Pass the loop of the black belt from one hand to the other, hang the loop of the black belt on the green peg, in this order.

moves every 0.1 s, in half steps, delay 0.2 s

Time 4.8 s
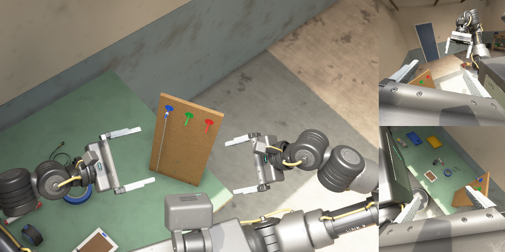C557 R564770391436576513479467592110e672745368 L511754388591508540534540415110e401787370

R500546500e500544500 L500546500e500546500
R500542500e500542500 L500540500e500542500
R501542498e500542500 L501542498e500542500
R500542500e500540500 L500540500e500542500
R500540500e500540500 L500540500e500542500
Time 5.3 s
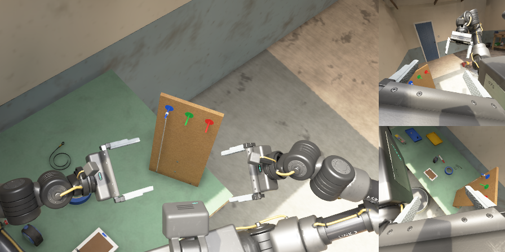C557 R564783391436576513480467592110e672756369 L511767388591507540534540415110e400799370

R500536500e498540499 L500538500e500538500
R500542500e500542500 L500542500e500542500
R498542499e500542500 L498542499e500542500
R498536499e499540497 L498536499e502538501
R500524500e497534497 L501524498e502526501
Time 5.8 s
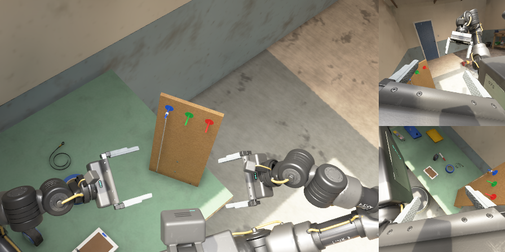C557 R564794391436576513480467592110e672767369 L511777388591508540534540415110e400810370

hold
hold
hold
hold
hold
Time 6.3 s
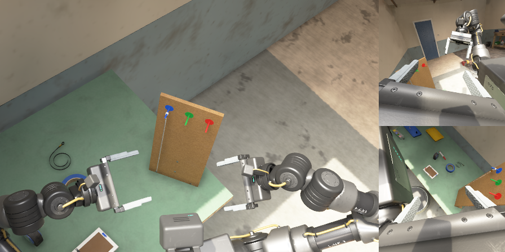C557 R564797391436576513480467592110e671773368 L511781388591508540534540415110e401815370

L488518517497502503460
L479538532492506507460
L464560550486508511460
L455572559485508513460
L450580565483506512460
L448580564485504513468
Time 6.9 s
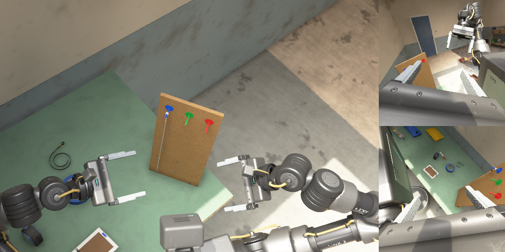C557 R565798391436576513480467592110e671773368 L508786392592512537531538413096e399822369

R501500498 L447580564485502513500
L447580564488500512500
L446580561488496512500
L443582562488494512500
L444578560489492510500
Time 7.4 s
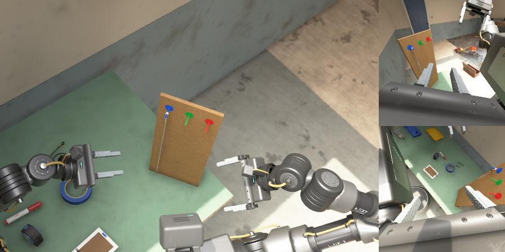C557 R564798391436576513480467592110e672773368 L494808410591528530523528407042e396835364

L441580561490492508500
L439580560490490508500
L439580560490488508500
L442578559492486507500
L440580558492484507500
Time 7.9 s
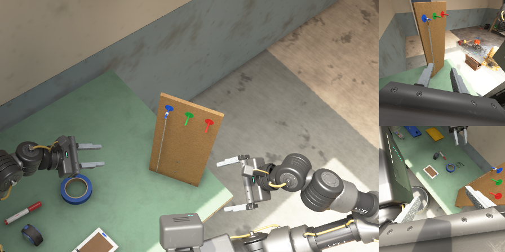C557 R564798391436576513480467592110e672773368 L480827424587537532525521406042e394840360

L440580558492482507500
L438582559493480506500
L440582558493480506500
L441580557492480503500
L443580557492478503500
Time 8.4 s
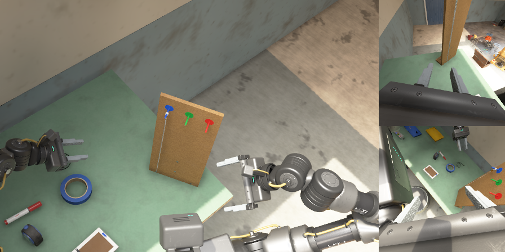C557 R564798391436576513480467592110e672773368 L463850441579545540538515409042e394844359

L443584557494476504500
L444584556494476504500
L446584556493474501500
L447586557493472501500
L450588556493472501500
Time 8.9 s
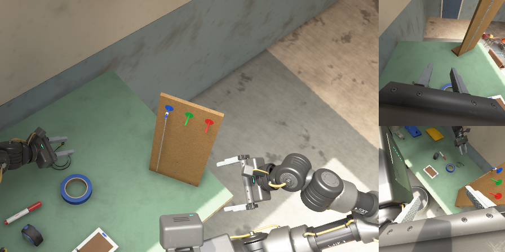C557 R564798391436576513480467592110e672773368 L448871456569551551554511416042e396849360

L454590558494472499500
L457590560494472499500
L464594558492470498500
L471594557492470498500
L482584549492476498500
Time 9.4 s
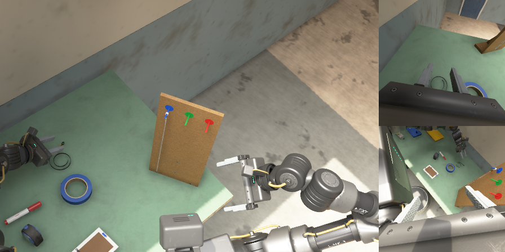C557 R564798391436576513480467592110e672773368 L436894470557554562572505430042e402856365

L491570540494480499500
L497546530496486500500
L502532519496490500500
L501512512
L502506505
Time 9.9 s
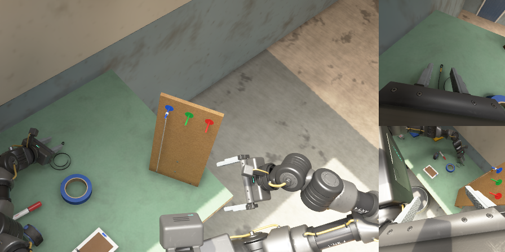C557 R564798391436576513480467592110e672773368 L431913480545558568583500444042e412861374

hold
hold
hold
L503502499500498500478
L504506500
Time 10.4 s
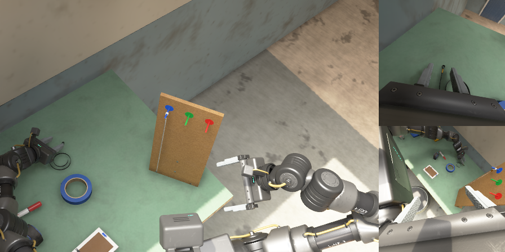C557 R564798391436576513480467592110e672773368 L431916482543559568585500447042e415861376

L504508502
L503508503502498501500
L505510503
L506512501500498500500
L505510503500498500500
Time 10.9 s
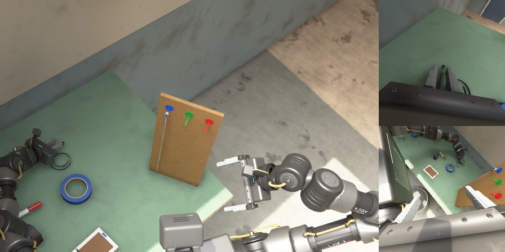C557 R564798391436576513480467592110e672773368 L432918483542559569585500448020e415862375

L505510503
L505510504
L503510503
L503508503
L504508502
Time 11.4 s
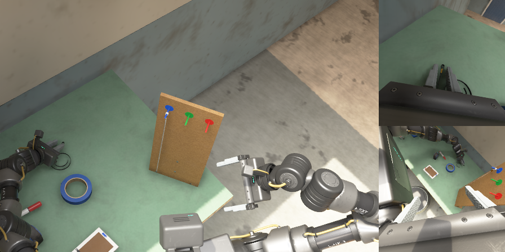C557 R564798391436576513480467592110e672773368 L433921484541559570586500449020e416864375

L502508501
L502506501
L502504501
L503506503
L503506503
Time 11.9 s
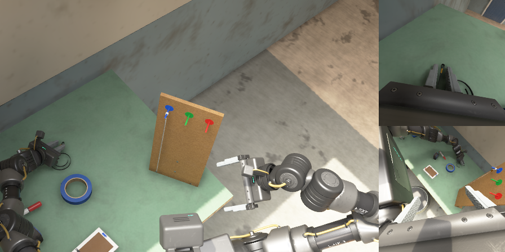C557 R564798391436576513480467592110e672773368 L434922484541559570586500449020e418864377

L500500500
hold
hold
hold
hold
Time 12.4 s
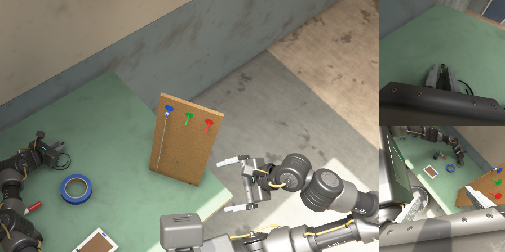C557 R564798391436576513480467592110e672773368 L434923484541559570586500449020e418864377

hold
L502500501500500500480
hold
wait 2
R500500500500500500460 L500498500
R496498505498500499460 L500484500502502501500
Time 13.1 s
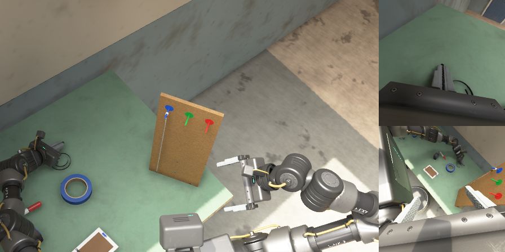C557 R564798391436576513480467592110e672773368 L434923484541559570586500449002e419864377

R491496509496502498460 L501464498504504502500
R484494515494502499500 L504438495505508503500
R478494519494502499460 L508418493506512501500
R477492522494502499460 L515402491506516501500
R478492523494504499460 L521390488507518503500
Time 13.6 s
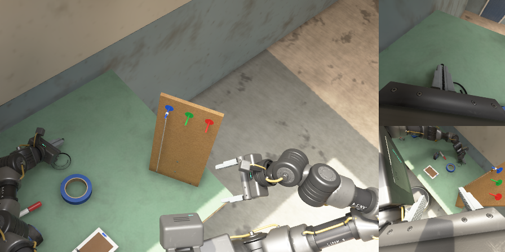C557 R562797393436576511480470593072e670771369 L435914484543557570584503446002e415863375

R480492524494504499473 L528388482507520503500
R480494524494504499500 L534386478505522503500
R479494526495504502500 L538386475505524503500
R479494526495506502500 L542390475505524503500
R479494528497506503500 L548394472504524502500
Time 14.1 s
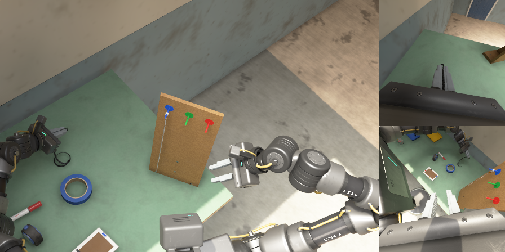C557 R557795399438578508482476595024e663764372 L440889480552555566575508435002e407852372

R479494526497504503500 L552396469502524501500e500450515
R481496527497504503500 L555398466504526502500
R480496528498506504500 L561400464504526502500
R480498528498506504500 L563402463502526501500
R480498528497506505500 L565406459502526501500
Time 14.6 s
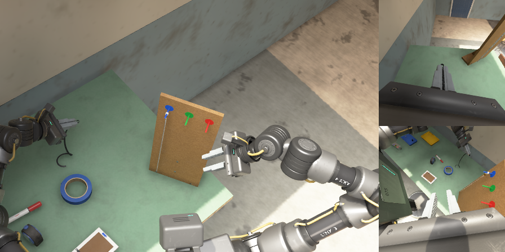C557 R551794406436577508487479597024e658759375 L454859472564553555558513420002e405839374

R480498528499506506500 L568406457502526501500
R482498529501506507500 L570414457501524503500e510436511
R480500528501506507500 L573416456501524503500e512428508
R480500528501508507500 L574418453501526503500e513428506
R480502528500508509500 L577420452502526501500
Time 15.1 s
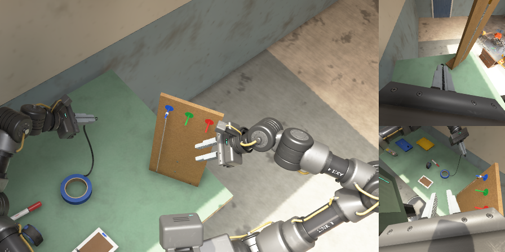C557 R546793414433574511493479598024e654757379 L471836461574554541539515409002e407824377

R480502528500506509500 L580422451502524501500e523434508
R480504528500506509500 L580430451499524502500
R479504528502506510500 L582430450499524502500
R478506525502506510500 L586432447501524503500
R478506525499506511500 L586438447501522503500
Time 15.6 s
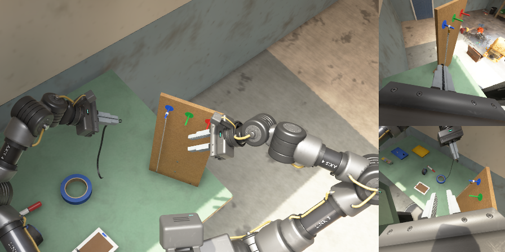C557 R541794421429569515500479598024e651756384 L489818450579555526521517404002e412807379

R475508521498506510500 L589438444502522501500e540448509
R474508519498506510500 L589444446500520500500e541448508
R476508513497504507500 L578452450501518503500
R478506510497502505500 L568462457501516503500
R482504505498502504500 L549472470500510500500
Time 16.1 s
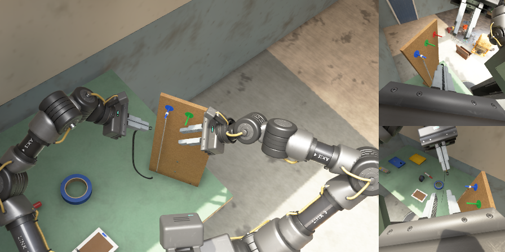C557 R535796427424563518507480598024e648756389 L513801435582556509499517402002e423794383

R488504503 L532482479500506500500
R493502501497500501500 L514490489500504500500
L506496496
hold
R500500500
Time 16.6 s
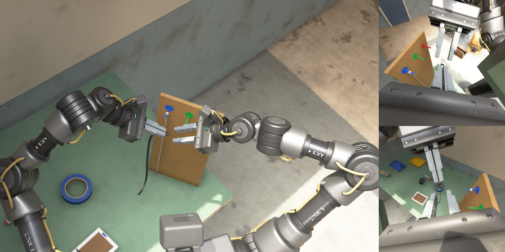C557 R531797428423561518509482598024e645755392 L523795429582557504492518402002e430788385

hold
L499500497
hold
hold
hold
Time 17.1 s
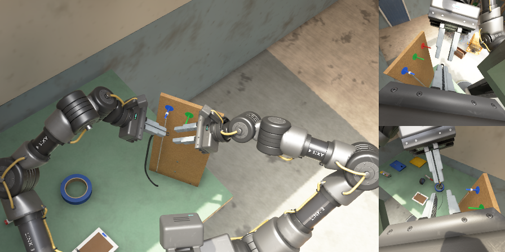C557 R531797428423561517509483598024e645755392 L523796429582557504492518402002e430788385

hold
hold
hold
hold
hold
